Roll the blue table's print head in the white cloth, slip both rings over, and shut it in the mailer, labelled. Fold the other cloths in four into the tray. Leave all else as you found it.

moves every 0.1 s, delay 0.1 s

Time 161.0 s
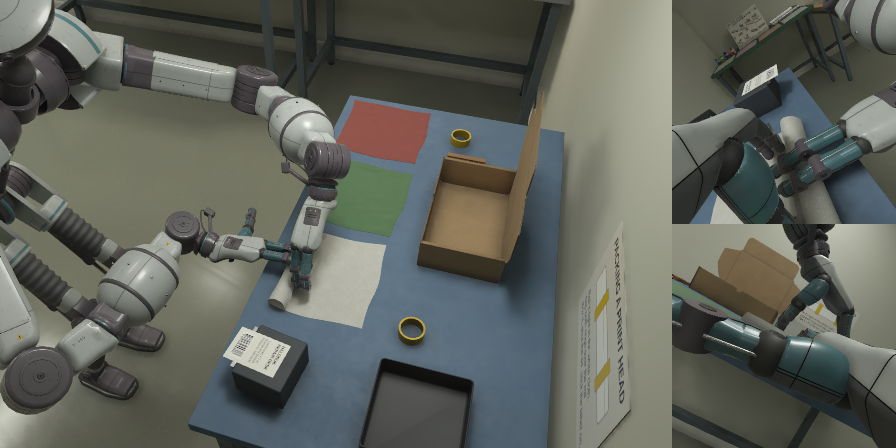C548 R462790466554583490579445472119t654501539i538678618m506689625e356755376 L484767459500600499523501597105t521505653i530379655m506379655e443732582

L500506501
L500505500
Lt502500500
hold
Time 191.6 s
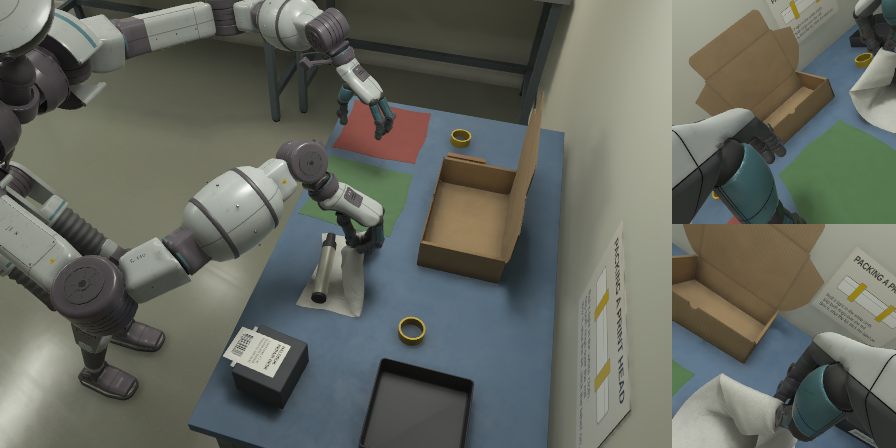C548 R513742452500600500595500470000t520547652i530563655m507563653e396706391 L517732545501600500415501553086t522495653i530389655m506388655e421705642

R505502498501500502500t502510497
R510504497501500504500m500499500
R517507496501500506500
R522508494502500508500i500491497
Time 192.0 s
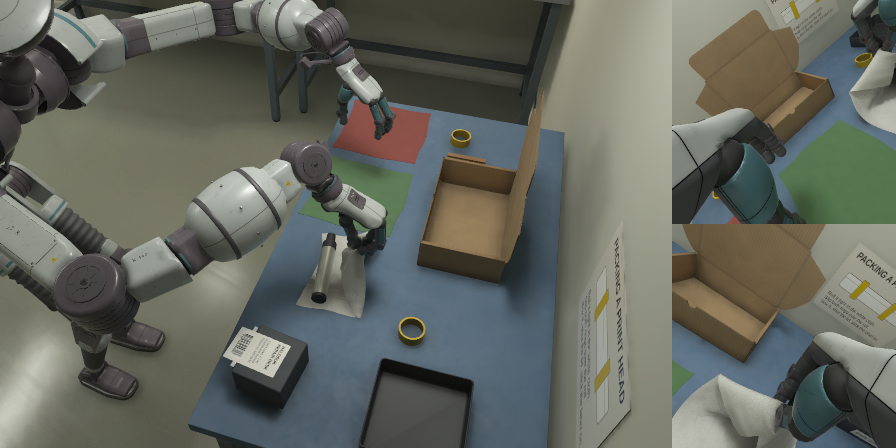C548 R516743451496600501595504470000t520547652i530563655m507563653e399706394 L517732545501600500415501553086t522495653i530389655m506388655e421705642

R526510492503500509500
R527511492503499509500t503511497i499490496m500499500
R526513492503499508500
R524515492502499508500t503515495i499488495m500497499
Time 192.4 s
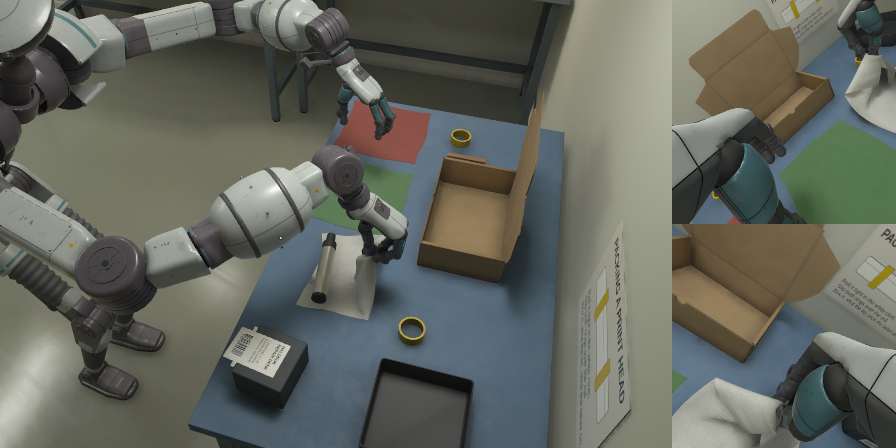C548 R525747448483598505594517471000t520547652i530563655m506563653e406705406 L517732545501600500415500552086t522495653i530389655m506388655e421705642

R522518493502500507500t503518494i499485494m500496498
R521519494501500507500t504520493i499483493m500495498
R520521494501500506500t504523491i499481492m500494497
R518519494501500505500t505526490i499479491m500493497
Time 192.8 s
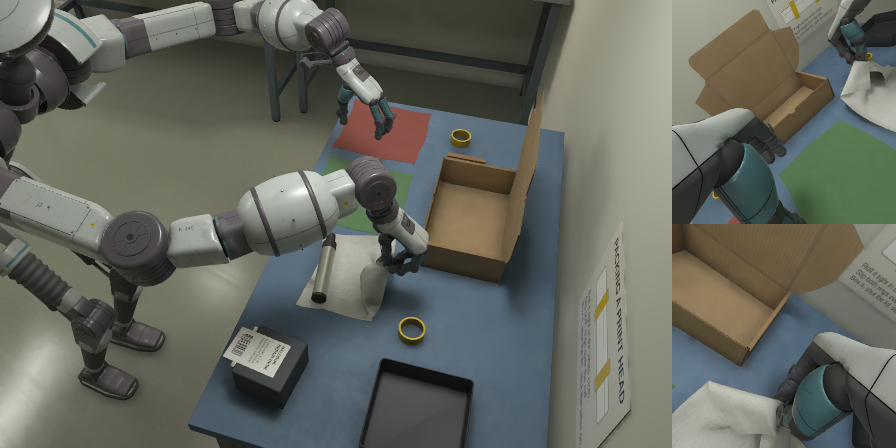C548 R533755446472596508592529473000t520547652i529563655m506562653e414703423 L517732545501600500415500552086t522495653i530389655m506388655e421705642

R514515495501501504500
R511510497500501503500t506527489i501478490
R509508497500500502500t504527489m501494497
R506508498m501494497
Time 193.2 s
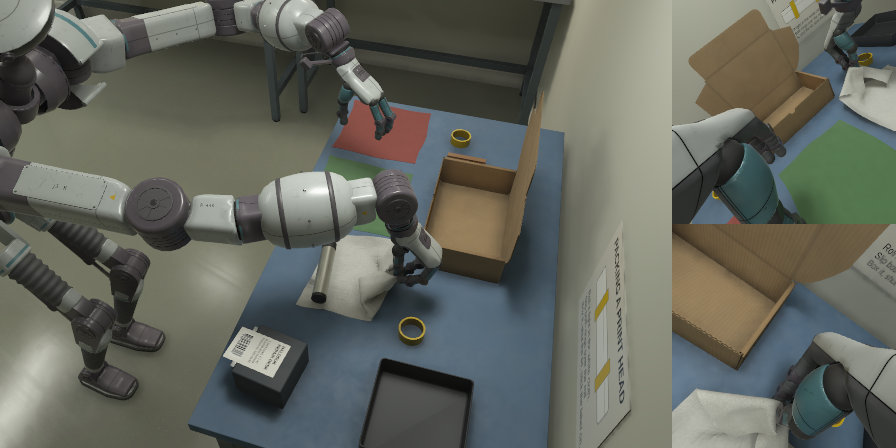C548 R538761444466594511589535473000t521548652i531562655m506560653e419699442 L517732545501600500415500553086t522495653i530389655m506388655e421705642

R502504499499500500500e506491532
Rt504525490i497479491e503496517
Rt503520493i497483493m500496498
Rt503523492i497481492m500495498
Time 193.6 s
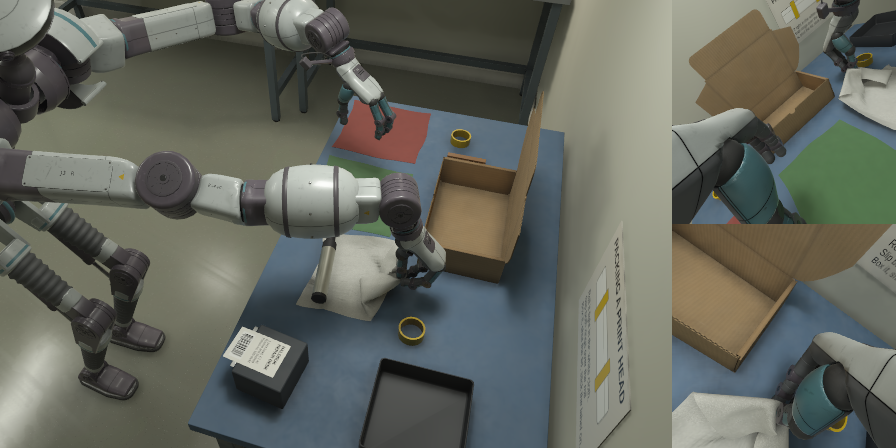C548 R539762444466593511589536473000t521548652i531562655m506560653e420696450 L517731545501600500415501553086t522495653i530389655m506388655e421705642

R501501500499500500500t504524491
R501500500t503517494i499486494m501497498
Rt503512496i494493497m501498499
hold
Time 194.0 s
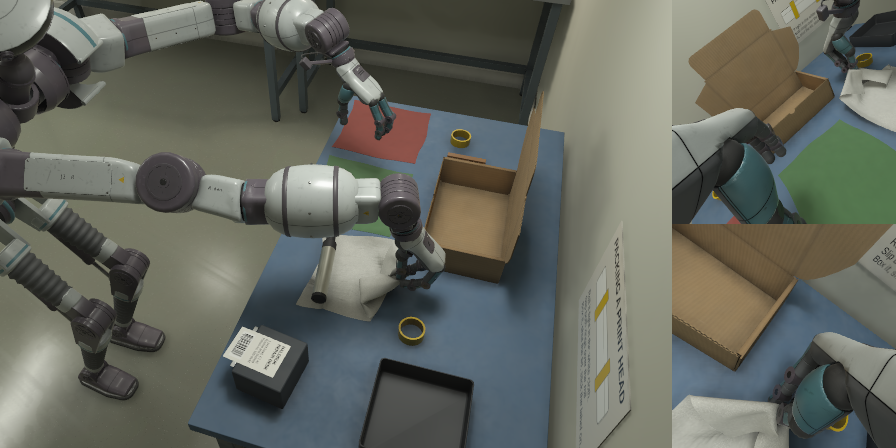C548 R539763444466593510589536473000t519548652i533559654m506561653e420696451 L517732545501600500415501553086t522495653i530389655m506388655e421705642

Ri498492497
hold
hold
R500499499e501502496
Re501502496
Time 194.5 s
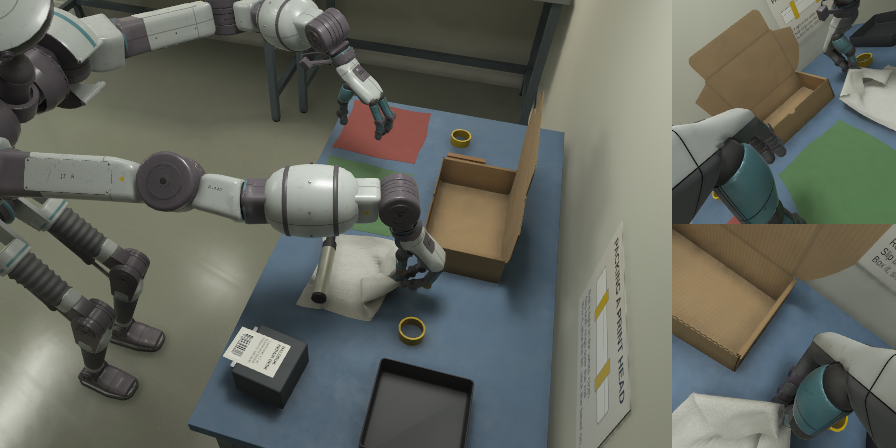C548 R539762444466593510589536473000t517548652i531560654m506562654e420696451 L517732545501600500415501552086t522495653i530389655m506388655e421705642

Rt505514496i499490496m500496498
hold
Rt505513496i498491496
hold
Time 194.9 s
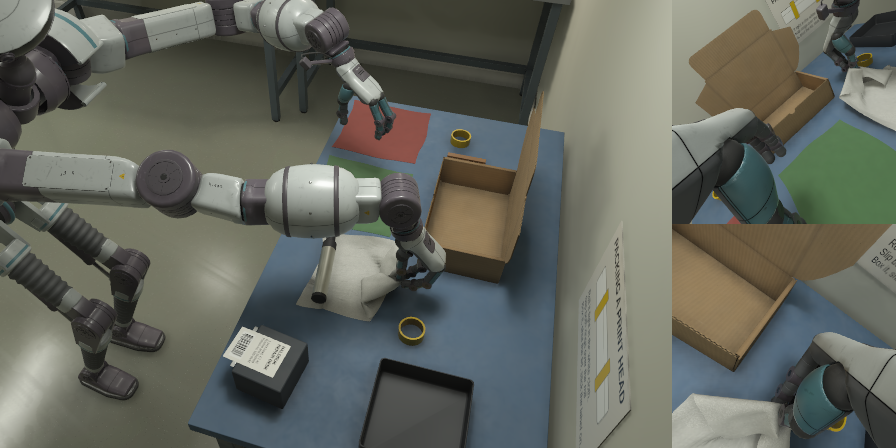C548 R539762444466593510589536473000t517548652i531561654m506563654e420696450 L517732545501600500415501553086t522495653i530389655m506388655e421705642

hold
Rt505509497i500494497m500499499e500498504
Rt505495500i500509501m500512501
Rt504480501i500525501m500522501
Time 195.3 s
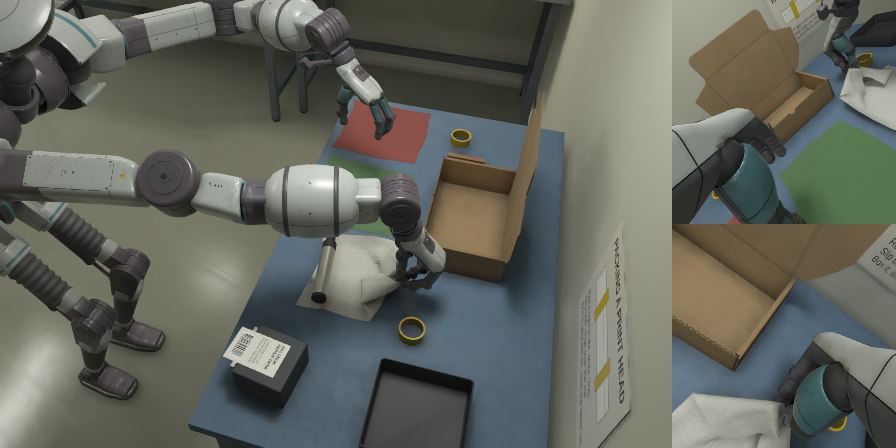C548 R539762444466593510589536473000t518549652i530563654m505566654e420696451 L517732545501600500415501553086t522495653i530389655m506388655e421705642

Rt504474502i500529501m500527501
Ri500522500
Rt500490500i500511499m500510500
hold
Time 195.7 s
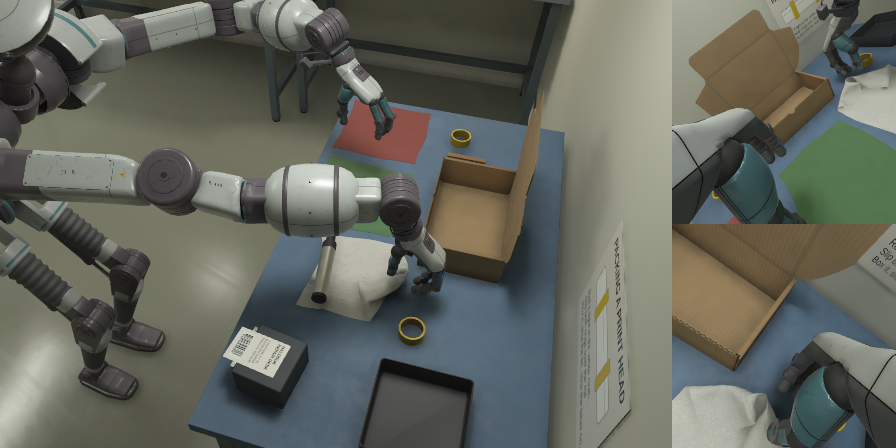C548 R539762444466593510589536473048t521524654i530592655m505592655e420696451 L517732545501600500415501553086t522495653i530389655m506388655e421705642

hold
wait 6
R500501501
hold
hold
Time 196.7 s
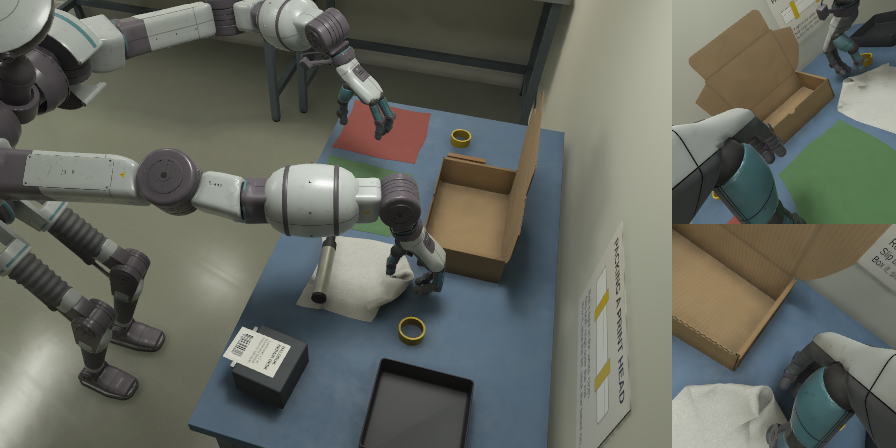C548 R539762444466593510589536473050t521523653i530593654m505593655e420696451 L517732545501600500415501553086t522495653i530389655m506388655e421705642

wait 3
R500499500
hold
hold
R500500499
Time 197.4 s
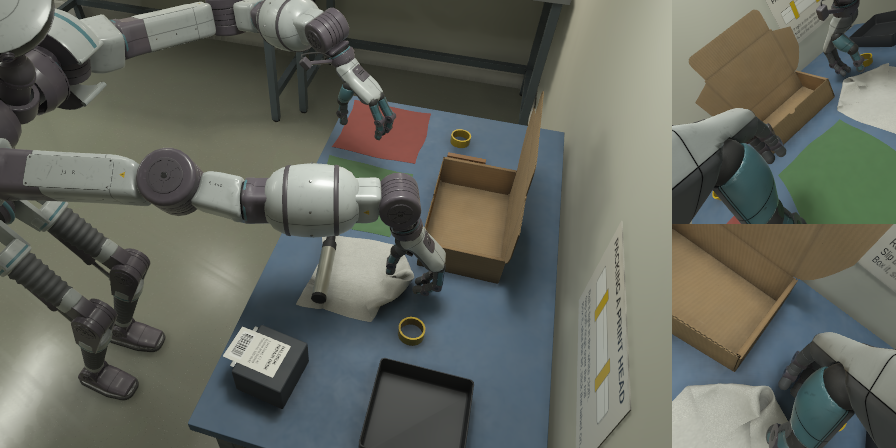C548 R539762444466593510589536473050t521523653i530593654m505593655e420696451 L517732545501600500415501553086t522495653i530389655m506388655e421705642

hold
hold
Re500496503
hold
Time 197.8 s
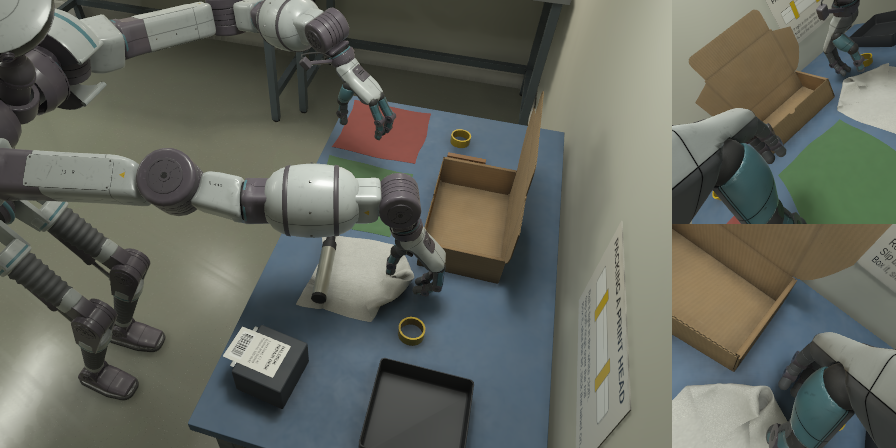C548 R539762444466593510589536473050t521523653i530593654m505593655e420695451 L517732545501600500415501553086t522495653i530389655m506388655e421705642

R502497500500500499500e500500498
R505494498499500498500e498503494
R508487495498500496500e498509489
R509481493498499494500e496520479
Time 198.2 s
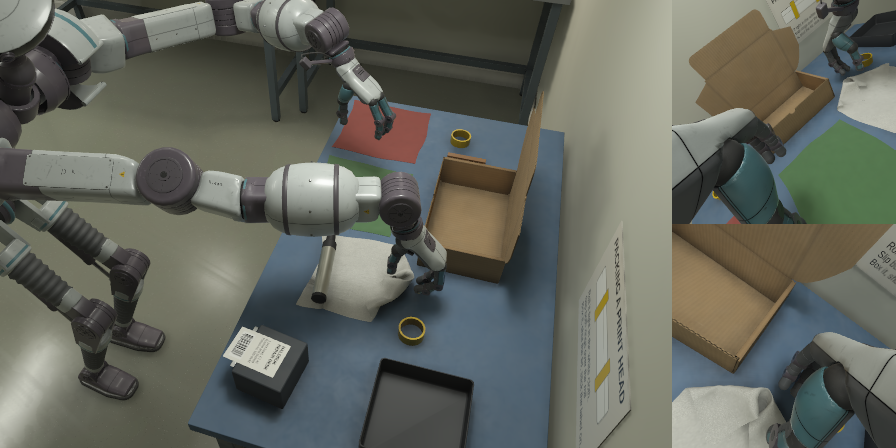C548 R540761443467594509590534473050t521523653i530593654m505593655e420696450 L517732545501600500415501552086t522495653i530389655m506388655e422706642

R505475491498499493500e491534462
R496475487498499493500e488542454
R487479491499498495500
R483476490499498495500
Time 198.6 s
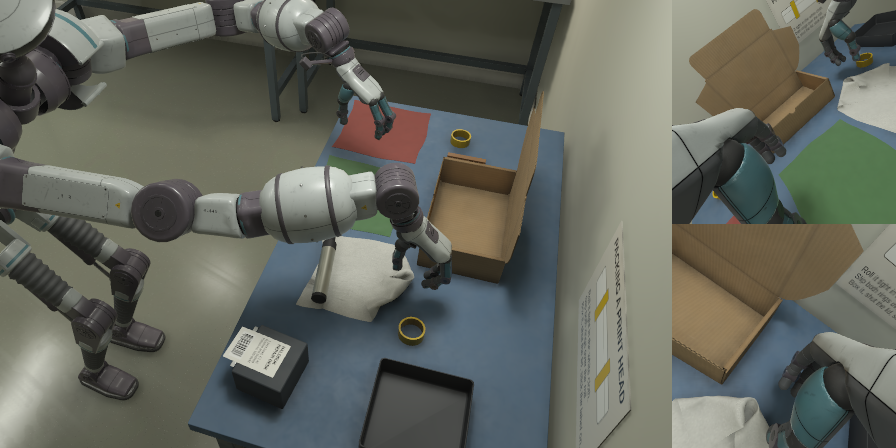C548 R541752440476597506593525473050t521523653i530593654m505593655e416710434 L517732545501600500415501553086t522495653i530389655m506388655e421705642

R479474490499498495500
R477474490499498495500
R475477489499497496500
R472483488499497497500
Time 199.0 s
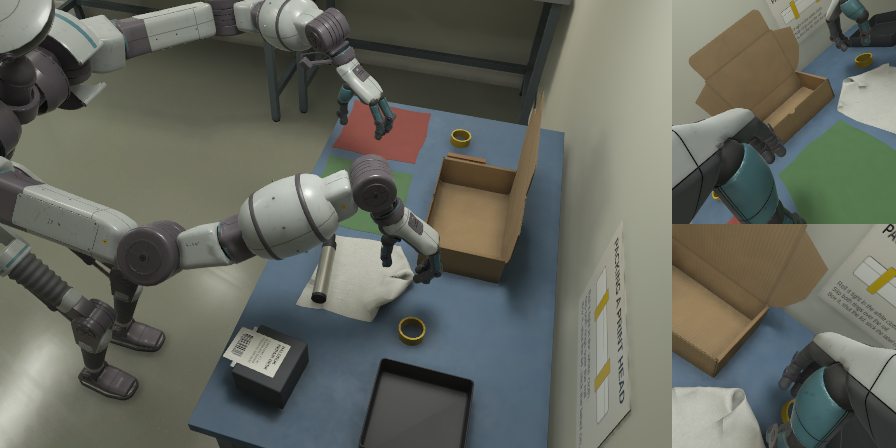C548 R534741435484599504595517475050t521523653i530593654m505593655e410720420 L517732545501600500415501553086t522495653i530389655m506388655e421705642

R469488487
R467492487500498499500
R466494488
R465495488500498500500
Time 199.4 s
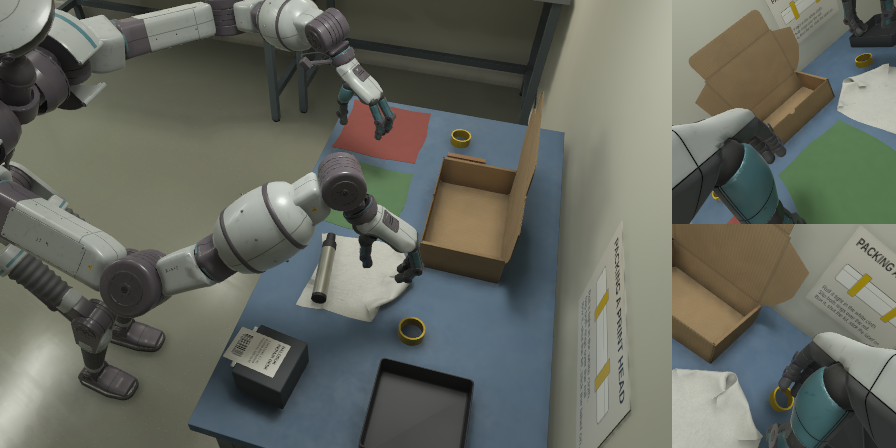C548 R522736429488599502597512478050t521523653i530593654m505593655e402729409 L517732545501600500415501553086t522495653i530389655m506388655e421706642

R466494487500498500500e479513473
R466494487500498499500e478512473
R465494487500498499500
R465495487500498500500
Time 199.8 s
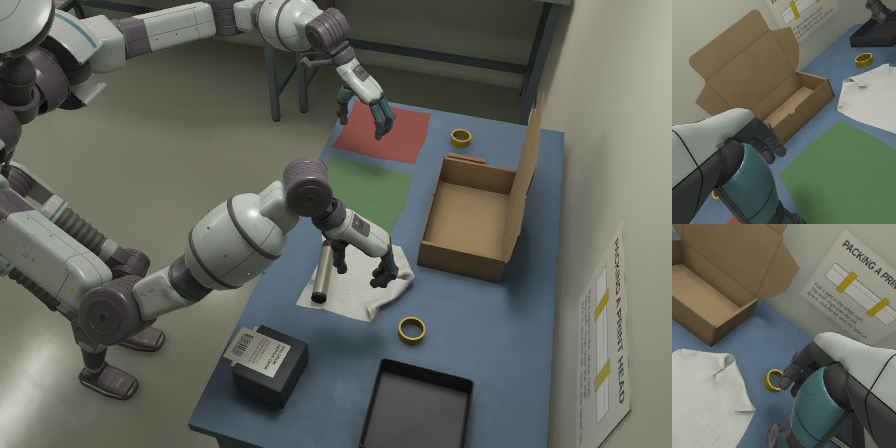C548 R508733423491600501597509479050t521523653i530593654m505593655e393735398 L517732545501600500415501553086t522495653i530389655m506388655e421705642

R466495487500498500500
R468495488500498500500
R470496490500498500500
R476497493500498500500
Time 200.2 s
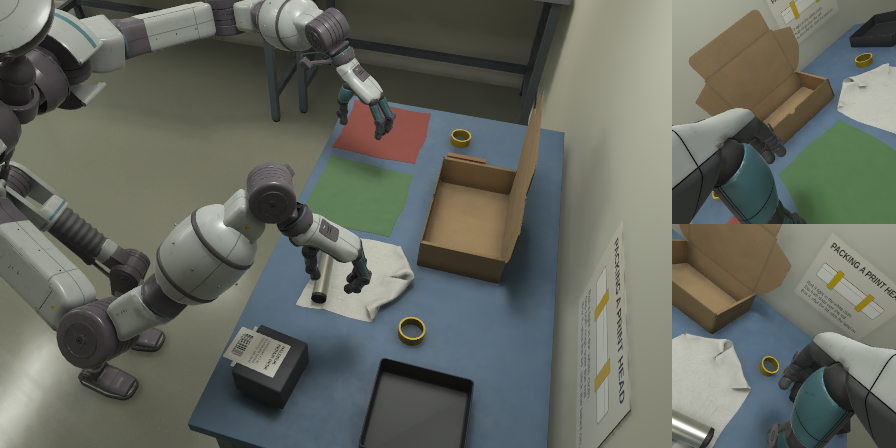C548 R495730418493600501598507481050t521523653i530593654m505593655e385739390 L517732545501600500415501553086t522495653i530389655m506388655e421705642

R484498495
hold
hold
hold
